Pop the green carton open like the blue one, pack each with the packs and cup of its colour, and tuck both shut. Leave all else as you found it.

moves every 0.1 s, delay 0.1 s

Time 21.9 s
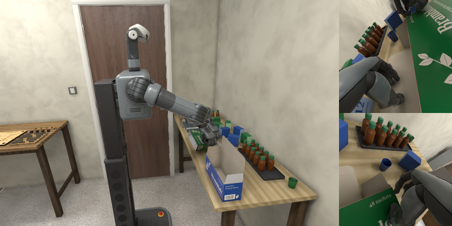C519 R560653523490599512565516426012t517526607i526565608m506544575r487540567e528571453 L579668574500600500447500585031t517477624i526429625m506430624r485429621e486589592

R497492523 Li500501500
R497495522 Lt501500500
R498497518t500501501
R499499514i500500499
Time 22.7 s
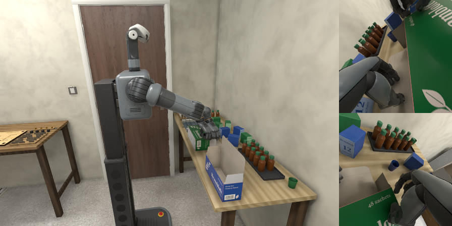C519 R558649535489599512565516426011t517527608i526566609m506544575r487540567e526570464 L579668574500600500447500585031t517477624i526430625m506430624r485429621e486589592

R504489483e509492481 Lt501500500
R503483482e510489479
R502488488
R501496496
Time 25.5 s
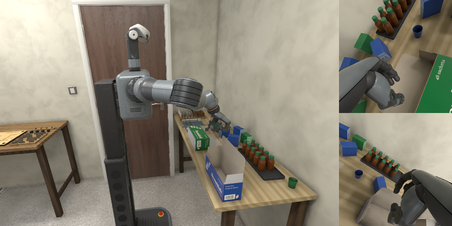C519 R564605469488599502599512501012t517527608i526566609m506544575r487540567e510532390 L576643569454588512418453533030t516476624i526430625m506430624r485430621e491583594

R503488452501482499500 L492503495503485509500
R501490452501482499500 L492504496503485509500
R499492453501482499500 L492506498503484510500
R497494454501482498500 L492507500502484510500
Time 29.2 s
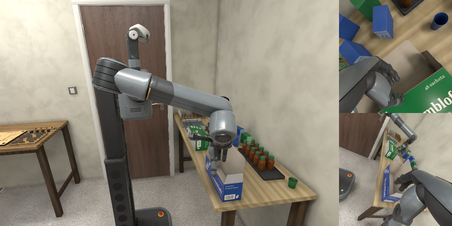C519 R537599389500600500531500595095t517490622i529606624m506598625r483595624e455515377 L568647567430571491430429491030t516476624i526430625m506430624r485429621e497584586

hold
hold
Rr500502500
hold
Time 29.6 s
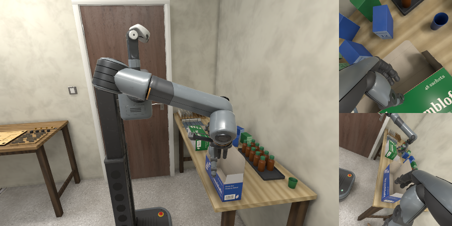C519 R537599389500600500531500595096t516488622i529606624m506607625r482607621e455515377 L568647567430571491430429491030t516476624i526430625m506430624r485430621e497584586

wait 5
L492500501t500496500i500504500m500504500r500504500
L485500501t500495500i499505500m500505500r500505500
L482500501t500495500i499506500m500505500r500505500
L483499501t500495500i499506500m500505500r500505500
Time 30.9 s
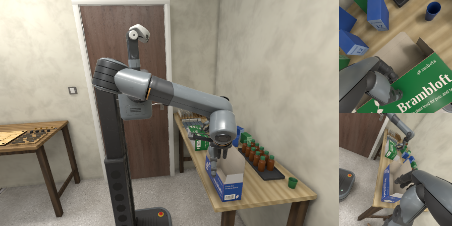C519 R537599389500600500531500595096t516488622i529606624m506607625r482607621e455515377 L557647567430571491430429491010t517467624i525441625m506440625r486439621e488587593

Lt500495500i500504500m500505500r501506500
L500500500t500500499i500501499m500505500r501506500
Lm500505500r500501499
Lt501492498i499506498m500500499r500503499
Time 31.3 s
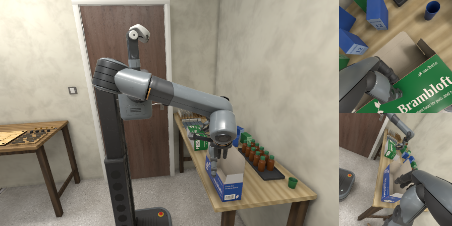C519 R537599389500600500531500595096t516488622i529606624m506607625r482607621e455515377 L557647567430571491430429491005t516467624i524444625m506446625r487445622e487587594

Lt502485497i499509498m500500499
Lt502481494i499512496m500502498
Lt502481494r500504499
Lr500504498
hold
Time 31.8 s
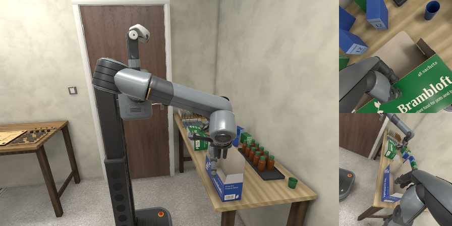C519 R537599389500600500531500595096t516488622i529606624m506607625r482607621e455515377 L557647567429570491430429491001t516464624i524446625m506446624r487445622e487587593

hold
L497491500501500491500
L493482500502500483500
L490481499502500480500
L489486498502501480500
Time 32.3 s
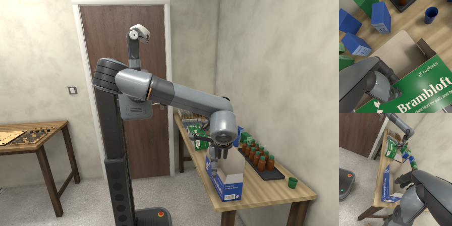C519 R537599389500600500531500595096t516488622i529606624m506607625r482607621e455515377 L556643567438578492423438490001t516464624i524447625m506447624r487445621e481588598

L489490497502502480500
L490494497502502480500
L490497497502502480500
L489499497501502480500
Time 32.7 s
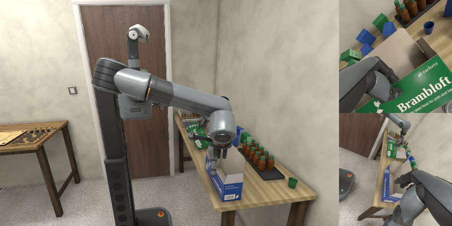C519 R536599389500600500531500595096t516488622i529606624m506607625r482607621e455515377 L553639567463593496408463490000t516463624i524448624m506447624r487446621e465590605

L489501497501503481500
L488503496502503481500
L488505496502503480500
L489506496501503481500t504483494i499511496m500502499
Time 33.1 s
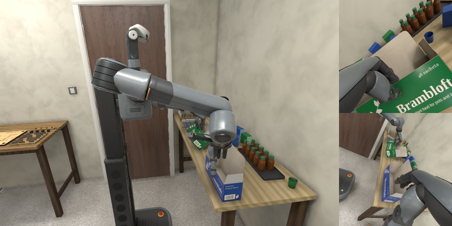C519 R536599389500600500531500595096t516488622i529606624m506607625r482607621e455515377 L549638566491600499401491494001t515464624i524447625m506446624r487445622e449591607

L494507497501502488500
hold
L500500500
hold
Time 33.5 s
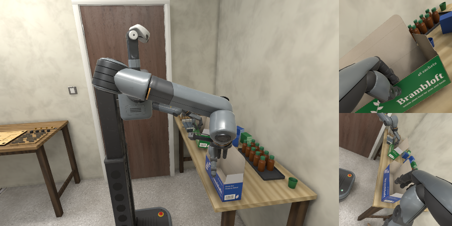C519 R537599389500600500531500595096t516488622i529606624m506607625r482607621e455515377 L547640565509600501400509497000t516461623i524448625m506447623r487447621e438592606

hold
hold
hold
Li499511495m500503499
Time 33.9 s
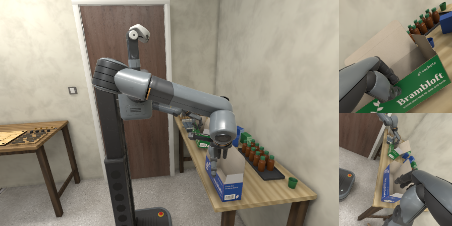C519 R537599389500600500531500595096t516488622i529606624m506607625r482607621e455515377 L547639565509600501400509497000t516460623i524448625m506447624r487447621e438592606

hold
hold
hold
L494506500500500496500
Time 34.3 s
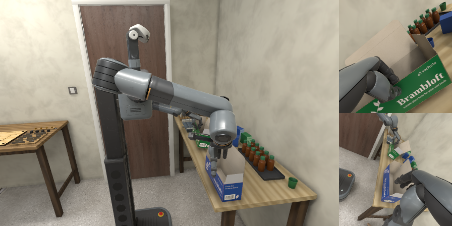C519 R537599389500600500531500595096t516488622i529606624m506607625r482607621e455515377 L547639565509600501400509497000t516461623i524448624m506447624r487447621e438592606

L489511499500500493500
L486512499500500495500
L487509499500500498500
L489509500
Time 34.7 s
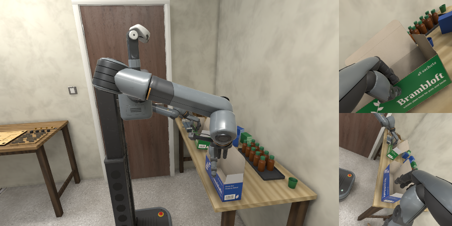C519 R537599389500600500531500595096t516488622i529606624m506607625r482607621e455515377 L543643564515599501401515497000t516461623i524449624m506447624r487447621e431593604

L492509500
L493509500
L493508499
L496505499
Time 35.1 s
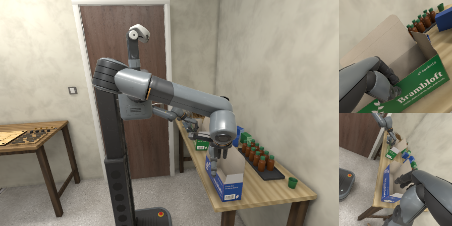C519 R537599389500600500531500595096t516488622i529606624m506607625r482607621e455515377 L539647564515599501401515497000t516461623i524449624m506447624r487447621e427593602

hold
hold
hold
hold
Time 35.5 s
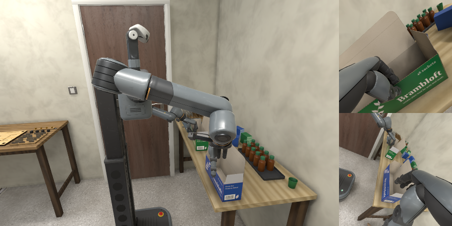C519 R536599389500600500531500595096t516488622i529606624m506607625r482607621e455515377 L538648564516599501401516497000t516460623i524449624m506447624r487447621e426593602

L499502500500500500500
hold
hold
hold
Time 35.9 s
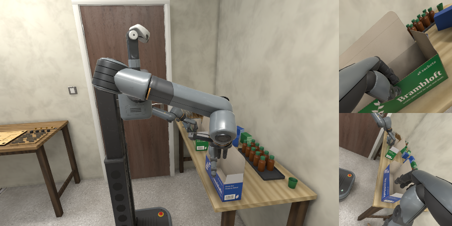C519 R537599389500600500531500595096t516488622i529606624m506607625r482607621e455515377 L538648564516599501401516497000t516460623i524449624m506447624r487447621e426593602

hold
hold
hold
hold
hold
Lt502487496m500501500
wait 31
Lt503488496i499511496m500502499r500501500
hold
hold
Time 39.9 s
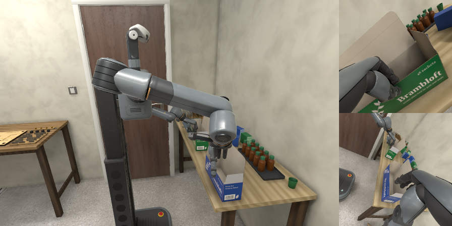C519 R537599389500600500531500595096t516488622i529606624m506607625r482607621e455515377 L538648564516599501401516497000t516460623i524449625m506447624r487447621e426593602

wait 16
L500501500t502490497i499510496r500502499
Lt501496499i500504499m500501500r500501500
L500500500t500501500i500499500m500499500r500499500
Li500499500r500498500
L500499500t500501500i500498500m500498500r500498500
L500498500t500502500i500498500m500497500r500497500
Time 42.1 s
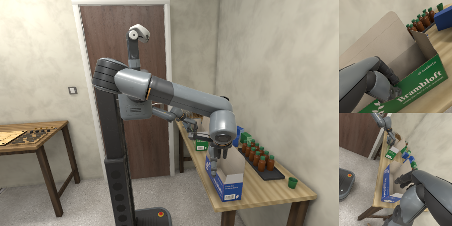C519 R537599389500600500531500595096t516488622i529606624m506607625r482607621e455515377 L538648564516599501401516497000t516462624i524447625m506446624r487446621e426593602

L500492500t500504500i501495500m500495500r500495500
L500484500t500510499i501488499m500490500r499491500
L500474500t501514500i502484500m500486501r499490500
L501465499500501500500t501517500i502482500m500483501r499487500e506487514
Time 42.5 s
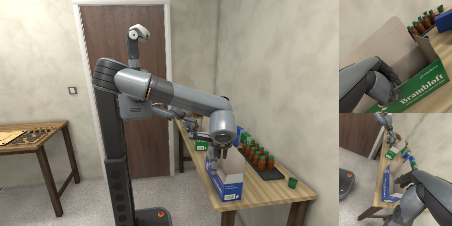C519 R537599389500600500531500595096t516488622i529606624m506607625r482607621e455515377 L538643564516599501401516497014t516469623i525439625m506438624r486438621e426592603

L504458495502503501500t500518500i502482500m500484500r499485500e515486518
L509454489504506501500t500518500i502483500m500483500r498481500
L515457481506509502500t500512500i501488500m500487500r499484500
L519461474507511502500
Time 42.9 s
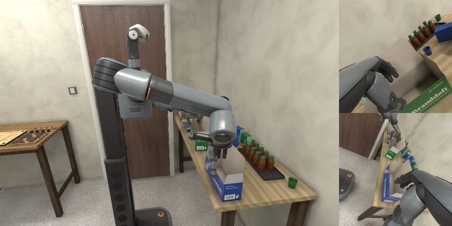C519 R536599389500600500531500595096t516488622i529606624m506607625r482607621e455515377 L541624561515599504401515504058t517491624i527416625m506417625r484418621e432587609

L523467468507512503500
L526472465507513503500
L528479462507515504500
L529485461506516504500
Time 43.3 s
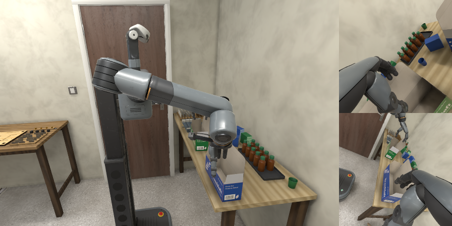C519 R537599389500600500531500595096t516488622i529606624m506607625r482607621e455515377 L551611547512599512403509524066t517495624i527412625m506412625r484412621e456587610

L530492462506516505500
L530500464505516505500
L531507467504516505500
L530514471504516505500
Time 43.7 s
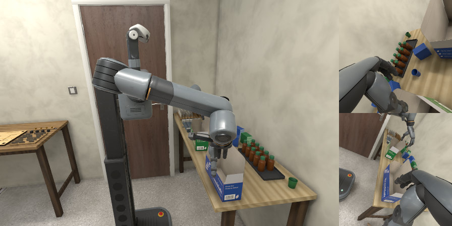C519 R537599389500600500531500595096t516488622i529606624m506607625r482607621e455515377 L564609530508598519412498547066t517495624i527412625m506412625r484412621e480586601

L530521474503516505500
L529527477503516505500
L528533482502517505500
L527538486501517505500
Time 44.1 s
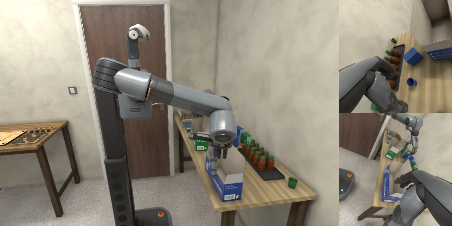C519 R537599389500600500531500595096t516488622i529606624m506607625r482607621e455515377 L576618519504597523426487567066t517495624i527412625m506412625r484412621e495583590

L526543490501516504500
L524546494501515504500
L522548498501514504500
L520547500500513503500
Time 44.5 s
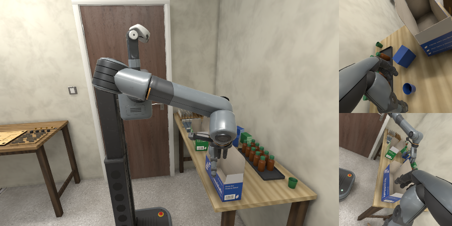C519 R537599389500600500531500595096t516488622i529606624m506607625r482607621e455515377 L587637515502597525446480582066t517495624i527412625m506412625r484412621e503581579

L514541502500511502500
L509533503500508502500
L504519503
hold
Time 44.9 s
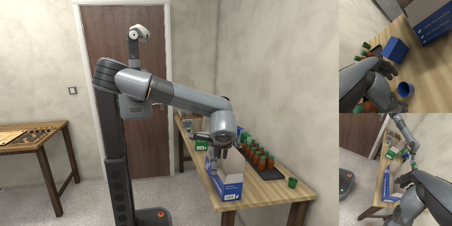C519 R537599389500600500531500595096t516488622i529606624m506607625r482607621e455515377 L593653515501597525460477589066t517495624i527412625m506412625r484412621e508580567

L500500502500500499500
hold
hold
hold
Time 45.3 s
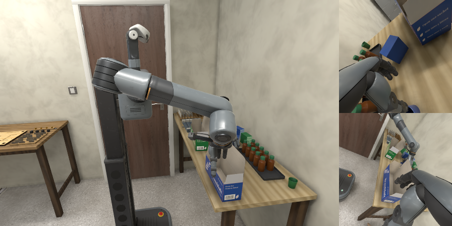C519 R537599389500600500531500595096t516488622i529606624m506607625r482607621e455515377 L593653515502597525460478589066t517495624i527412625m506412625r484412621e508580566

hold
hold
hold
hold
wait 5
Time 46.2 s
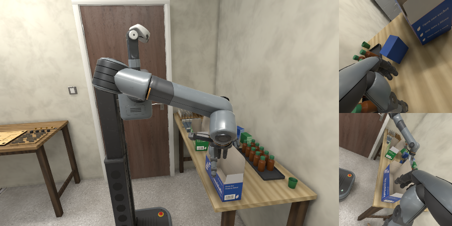C519 R537599389500600500531500595096t516488622i529606624m506607625r482607621e455515377 L593653515502597525459478589066t517495624i527412625m506412625r484412621e508580566

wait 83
L490492498500503500500
L480482497500507500500
L470474498500510500500
L464468498500511501500e489497534
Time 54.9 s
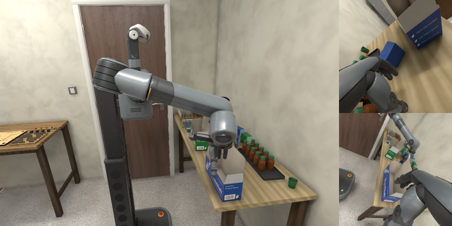C519 R537599389500600500531500595096t516488622i529606624m506607625r482607621e455515377 L587648514504597525466478591066t517495624i527412625m506412625r484412621e506580571

L461466500501513501500
L460466502501514501500
L460467505500515501500
L461467508500516501500
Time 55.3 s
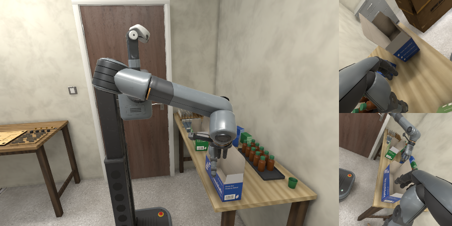C519 R537599389500600500531500595096t516488622i529606624m506607625r482607621e455515377 L570633515510596525484477596066t517495624i527412625m506412625r484412621e501579586

L462468512500516502500
L463469516500517502500
L464468519500517501500
L464468520500517501500
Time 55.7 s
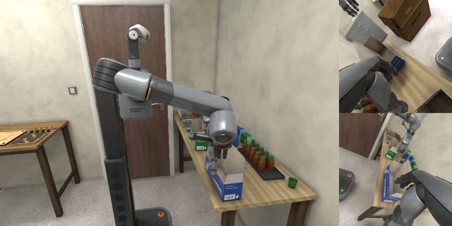C519 R537599389500600500531500595096t516488622i529606624m506607625r482607621e455515377 L554619521515597521509477597066t517495624i527412625m506412625r484412621e495574598

L464469521500516501500
L466469520500515501500
L470473516500511501500
L477479511500507501500
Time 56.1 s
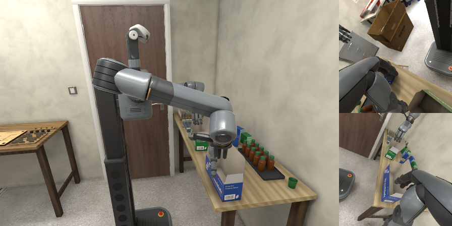C519 R537599389500600500531500595096t516488622i529606624m506607625r482607621e455515377 L540606529520597517531477592066t517495624i527412625m506412625r484412621e487567610

L488489505
L497497501
L500500500
hold
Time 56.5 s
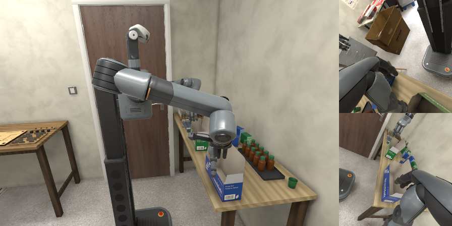C519 R537599389500600500531500595096t516488622i529606624m506607625r482607621e455515377 L535602531520597516535478591066t517495624i527412625m506412625r484412621e484564613

hold
B503500500
B511500500
B524500500
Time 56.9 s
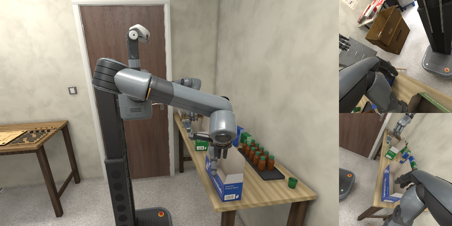C519 R537598389500600500531500595096t516488622i529606624m506607625r482607621e455515377 L535601531520597516535477591066t517495624i527412625m506412625r484412621e484564613

B538500500
B549500500
B556500500
B560500500
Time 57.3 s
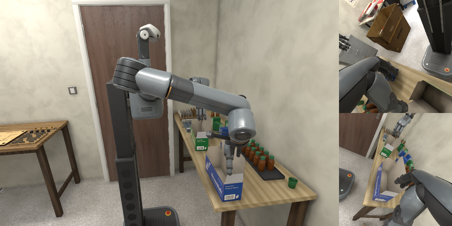C519 R554599392500600500531500595096t516488622i529606624m506607625r482607621e470515379 L553601533520597516535477591066t517495624i527412625m506412625r484412621e499564615

B561500500
B558500500
B552500500
B544500500
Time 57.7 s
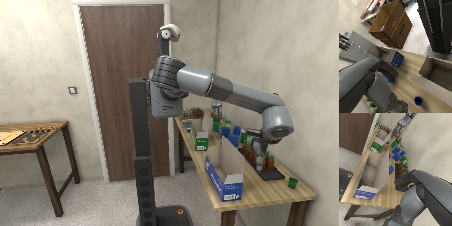C519 R581599395500600500531500595096t516488622i529606624m506607625r482607621e496515383 L579602537520597516535478591066t517495624i527412625m506412625r484412621e525564619

B533500500
B520500500
hold
hold
